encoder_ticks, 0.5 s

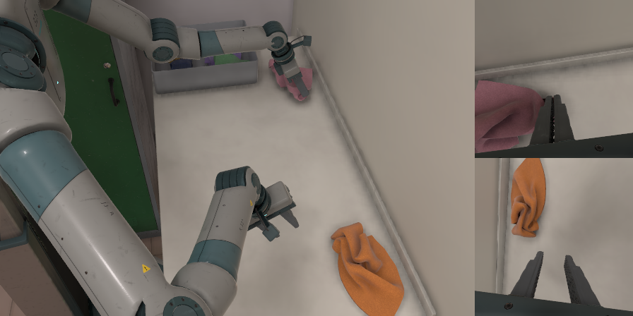R joints 46 64 -79 124 34 -59 -17, 531 -309 147, 47 13 -88, -88 6 -46, 40. L joints 42 7 -14 49 16 -62 -3, 831 247 43, 45 -6 -89, -14 -99 -1, 3. Torso joints 937. Base. Camera 258 -855 1029, 20 65 -73, 95 -30 -1
2572,2781,1150,3461,2430,1381,1852,40,2521,2132,1891,2606,2226,1342,2013,3,937,0,0,2048

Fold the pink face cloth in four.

2572,2781,1150,3461,2430,1381,1853,40,2496,2070,1856,2660,2178,1302,2063,0,937,0,0,2048
